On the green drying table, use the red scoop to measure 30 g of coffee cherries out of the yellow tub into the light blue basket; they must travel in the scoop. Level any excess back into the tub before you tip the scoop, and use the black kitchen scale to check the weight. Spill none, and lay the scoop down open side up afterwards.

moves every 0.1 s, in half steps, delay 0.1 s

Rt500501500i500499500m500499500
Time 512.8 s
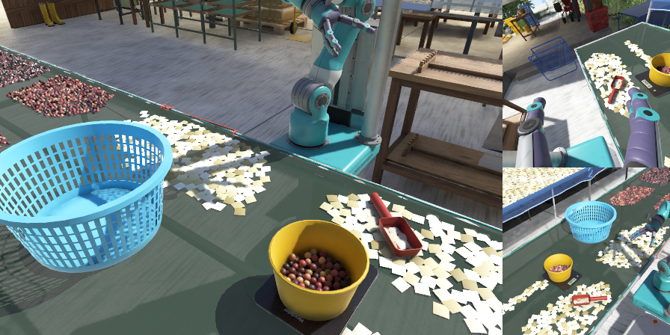C533 R561557480561544434422521442106t500437622i510562623m490562623e580550552

R491512491504502501500t500509500i500491500m500491500
R479530477508502503500t500512500i500488500m500488500
R466550458513504506500t500511499i500489499m500489499
R457568439517508508500t500508499i500490499m500490499
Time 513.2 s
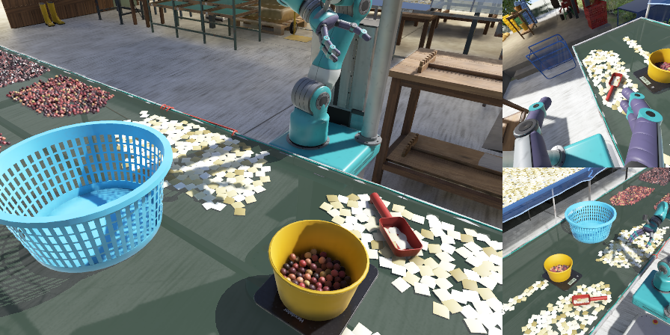C533 R557562476559549436420522444088t500448623i510551623m490551623e574548552

R458578425519512509500t500506500i500489500m500489500
R463582418518514512500t500506500i500488500m500488500
R475582417516518514500t500506500i500488500m500488500
R482582416514520514500t500507500i500488500m500488500
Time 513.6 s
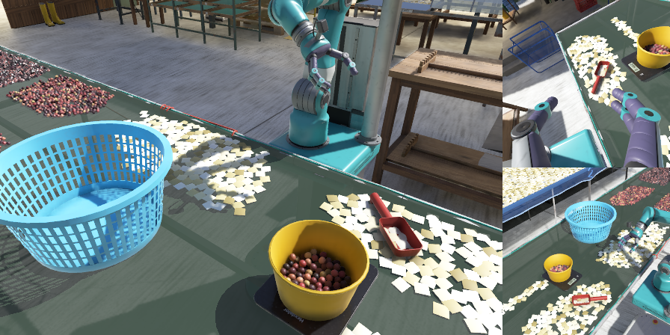C533 R550579460549561438414523454067t500456622i510537623m490537623e559542548

R492582414510520513500t500508500i500488500m500488500
R500584413508522513500t500509500i500490500m500490500
R512586414504524516500t500509500i500495500m500495500
R521586416502524518500t500509500i500497500m500497500
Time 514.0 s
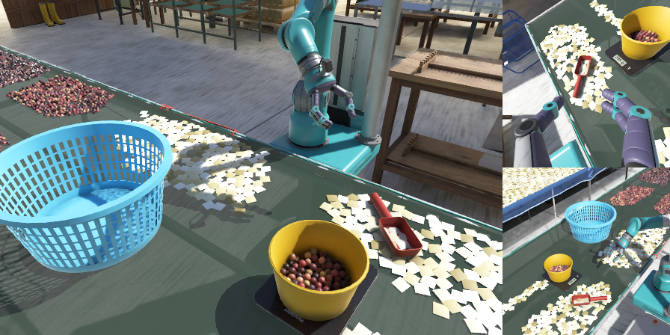C533 R549597442534569437407517468046t500465622i510526623m490526623e549539538

R520564439500518514500t500502500
R510532472t500509498i500491498m500491498
R503506495498504502500t500504500i500499500m500499500
Rt500505500
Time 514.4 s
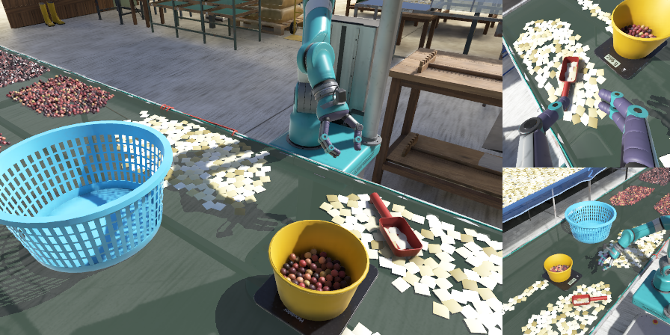C533 R552605434525571434404511476033t500473622i510521622m490521622e547539531

Rt500509498i500495499m500495499
Rt500501500i500502500m500502500
R500502498
R503508492498502502500t500497501
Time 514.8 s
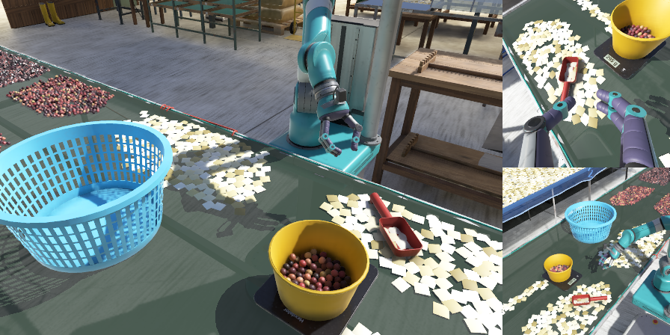C533 R552605434524571434404511476031t500477622i510522623m490522623e547539531

R510520483499506504500
R519534473497510508500
R527544464495512511500
R537550461492512513500
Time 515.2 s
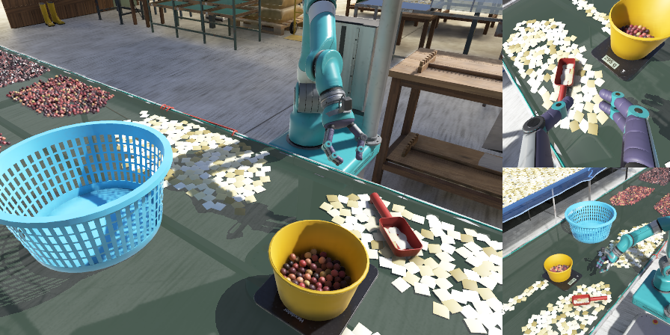C533 R555612428517571432402506482034t500476622i510524623m490524623e547539525

R546552464488512516500
R554548468482512517500
R561540474478510517500
R564530481476506515500
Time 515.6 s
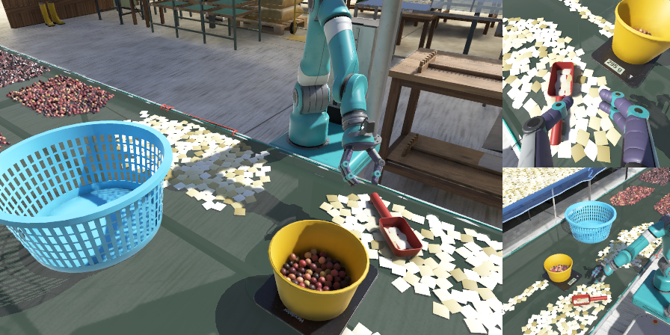C533 R565622421503564423401493490034t500476622i510524623m490524623e552541512

R563522489476502513500
R556516496477498509500
R545510502481496507500
R529504502486498504500
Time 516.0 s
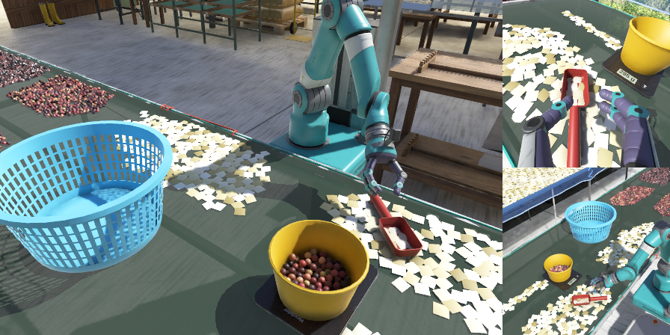C533 R577625420498552414402484492034t500475622i510524623m490524623e560545505

hold
R504500499
R500500500
hold
hold
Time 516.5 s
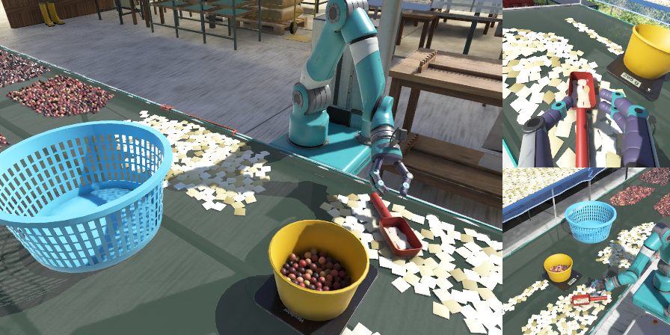C533 R579625420498549413402483492034t500475622i510524623m490524623e561545505

R500510500500498500500
R502526500
R504546497500498500500
R506560497500498500500
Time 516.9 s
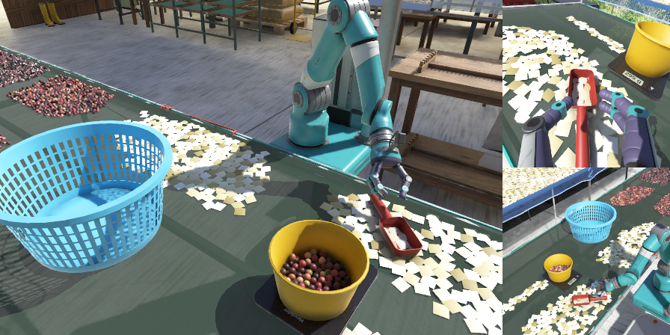C533 R579630420499549413402483491034t500475622i510524623m490524623e563547501

R502560498500498500500
R498552498500498500500
R494538501
R496528501
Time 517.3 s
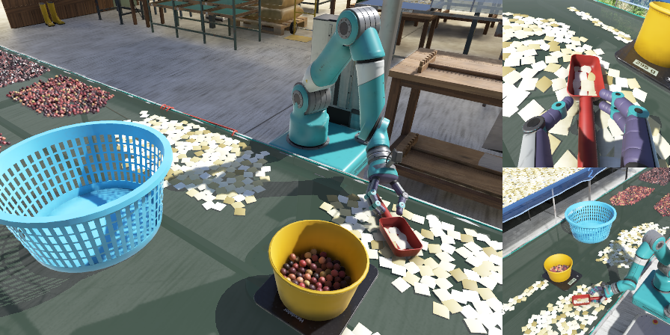C533 R579641420500549413402483490034t500475622i510524623m490524623e567553492

R498514500
R498506500
hold
hold
